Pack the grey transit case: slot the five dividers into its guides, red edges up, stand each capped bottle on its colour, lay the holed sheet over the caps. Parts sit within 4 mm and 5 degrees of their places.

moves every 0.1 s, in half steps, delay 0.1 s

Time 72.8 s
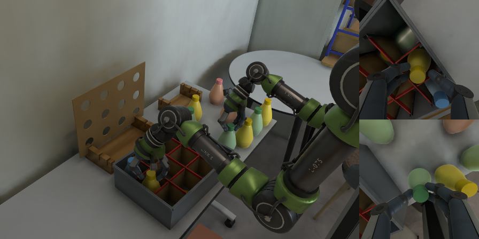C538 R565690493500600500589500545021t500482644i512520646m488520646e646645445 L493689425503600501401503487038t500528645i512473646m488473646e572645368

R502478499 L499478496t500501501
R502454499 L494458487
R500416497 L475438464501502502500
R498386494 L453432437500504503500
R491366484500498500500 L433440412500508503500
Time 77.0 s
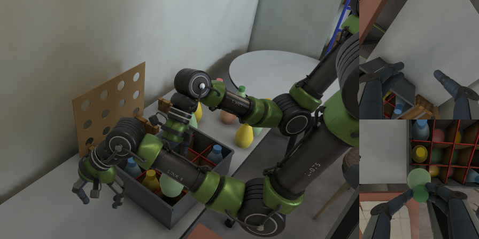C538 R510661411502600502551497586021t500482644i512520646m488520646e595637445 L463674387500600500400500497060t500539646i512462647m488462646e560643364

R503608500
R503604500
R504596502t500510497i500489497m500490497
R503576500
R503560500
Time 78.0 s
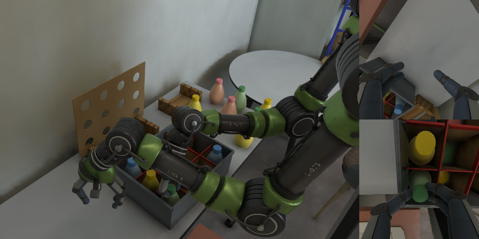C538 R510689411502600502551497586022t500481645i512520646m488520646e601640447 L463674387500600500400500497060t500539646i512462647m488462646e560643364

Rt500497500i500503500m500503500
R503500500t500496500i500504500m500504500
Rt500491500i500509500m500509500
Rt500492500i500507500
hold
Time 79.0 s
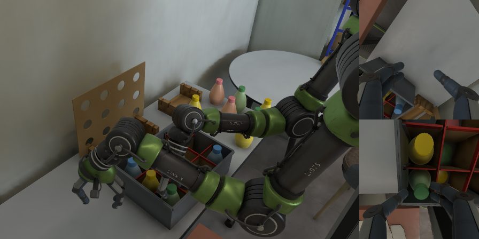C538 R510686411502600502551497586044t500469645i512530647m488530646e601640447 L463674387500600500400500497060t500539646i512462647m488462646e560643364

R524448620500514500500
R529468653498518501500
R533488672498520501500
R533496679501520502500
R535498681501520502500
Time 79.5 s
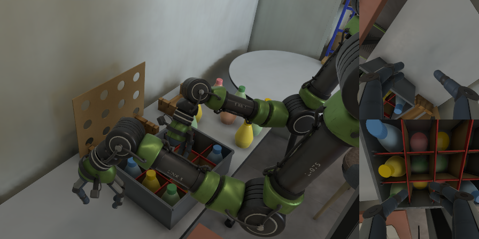C538 R514678437502600501560498580044t500469645i512530647m488530646e607642453 L463674387500600500400500497060t500539646i512462647m488462646e560643364

R536498680501520502500
R535498681501520502500
R535500681500522500500
R535500681500522500500
R535500681500522500500
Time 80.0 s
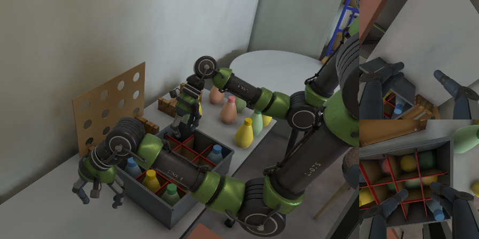C538 R520678473501600500570499571044t500469645i512530647m488530646e613643461 L463674387500600500400500497060t500539646i512462647m488462646e560643364

R534498677501520502500
R532498671501518502500
R529500649501516502500
R524502625501514502500
R520504591
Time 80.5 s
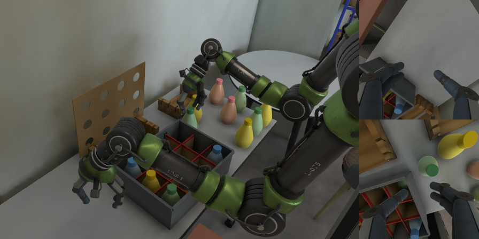C538 R526678506500600499579500561044t500469645i512530647m488530646e611642470 L463674387500600500400500497060t500539646i512462647m488462646e560643364

R514506561502508499500
R509506533
hold
R503500505
hold
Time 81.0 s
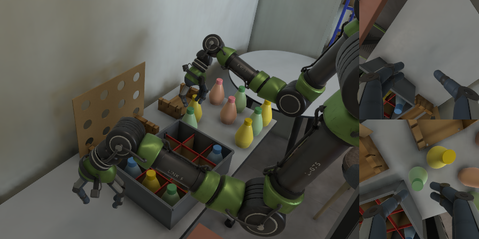C538 R528680516500600500582500558044t500469645i512530647m488530646e609641475 L463674387500600500400500497060t500539646i512462647m488462646e560643364

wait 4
R500498497
hold
R500498497
hold
hold
R502518499
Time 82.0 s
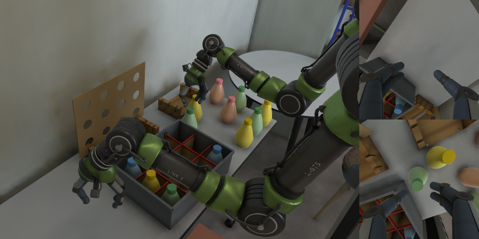C538 R528680516500600500582500558044t500469645i512530647m488530646e609641475 L463674387500600500400500497060t500539646i512462647m488462646e560643364

R500538497
R500552497
R502552499t500504500i500496500m500496500
R502542499t500511500i500488500m500488500
R502530499t500511500i500488500
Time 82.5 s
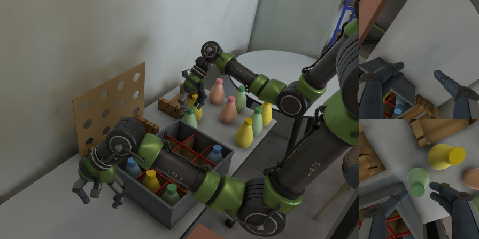C538 R528687516501600500582500558040t500471645i512528647m488528646e610641474 L463674387500600500400500497060t500539646i512462647m488462646e560643364

Rt500505500i500496500m500496500
Rt500504499i500497499m500497499
Rt500508497i500494498m500494498
R503496500t500512496i500490497m500490497
R503478500
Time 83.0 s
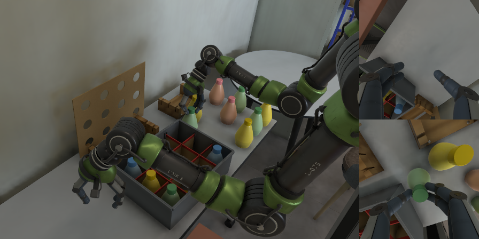C538 R528690516500600500582500558022t500480644i512520646m488519646e610641474 L463674387500600500400500497060t500539646i512462647m488462646e560643364

R503454500i500490497
R502418499
R500388497
R499366488
R494360475500498500500
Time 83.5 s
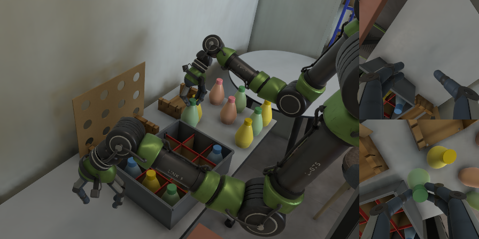C538 R528677516500600500582500558021t500481644i512519646m488518646e610641474 L463674387500600500400500497060t500539646i512462647m488462646e560643364

R488372445500496500500
R480392416500494500500
R472424388500492500500
R467454369498490501500
R464478359498488501500
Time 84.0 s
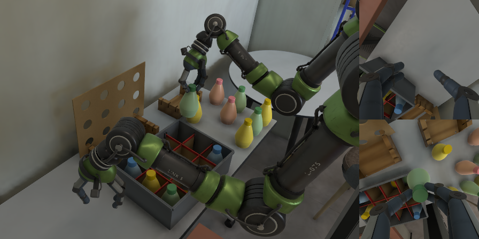C538 R524656502500600501580500560021t500481644i512519646m488518646e605639474 L463674387500600500400500497060t500539646i512462647m488462646e560643364

R465490356498488501500
R464496354500490500500
R464498354500490500500
R462498353500490500500
R464498354498490501500
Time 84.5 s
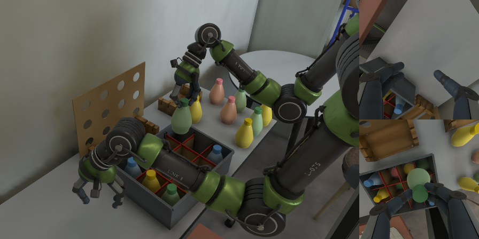C538 R516654474500600501575499566021t500481644i512519646m488518646e603640465 L463674387500600500400500497060t500539646i512462647m488462646e560643364

R465498361498490501500
R469498373498490501500
R476498392498492501500
R479498412498494501500
R487500436
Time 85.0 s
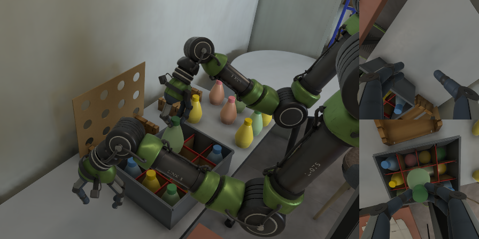C538 R509654448500600501571500571021t500481644i512519646m488518646e598639458 L463674387500600500400500497060t500539646i512462647m488462646e560643364

R490498458498496501500
R496498476
hold
hold
hold
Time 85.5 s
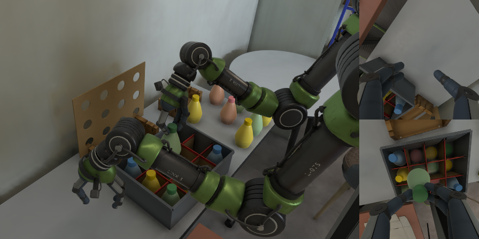C538 R507654441500600500569500572021t500481644i512519646m488518646e596638455 L463674387500600500400500497060t500539646i512462647m488462646e560643364

hold
hold
hold
R504500502
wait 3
R498520497504500495500
R495544493504500492500
R495570493504500492500
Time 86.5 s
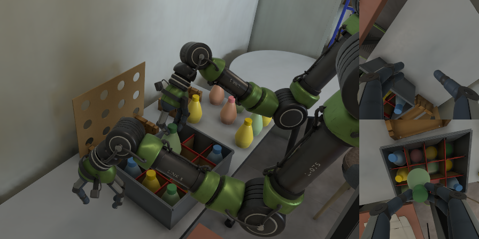C538 R507655441500600500569500572021t500481644i512519646m488518646e597638455 L463674387500600500400500497060t500539646i512462647m488462646e560643364

R497588495
R502602499
R503606500
R504604502501500502500
R503596500
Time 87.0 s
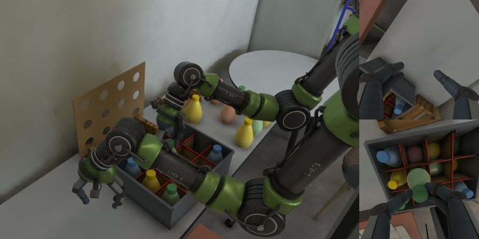C538 R506672440504600502569496572021t500481644i512519646m488518646e600639454 L463674387500600500400500497060t500539646i512462647m488462646e560643364

R503578500
R503560500
R503540500
R503526500t500508498i500493498m500493498
R503514500t500503499i500498499m500498499
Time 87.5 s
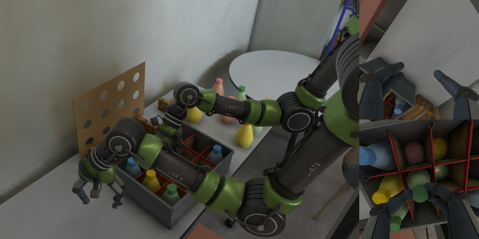C538 R507687441504600503569496572021t500481644i512519646m488518646e603641454 L463674387500600500400500497060t500539646i512462647m488462646e560643364

R503508500t500499500i500501500m500501500
Rt500498500i500502500m500502500
Rt500497500i500503500m500503500
Rt500496500i500504500m500504500
Rt500492500i500508500m500509500
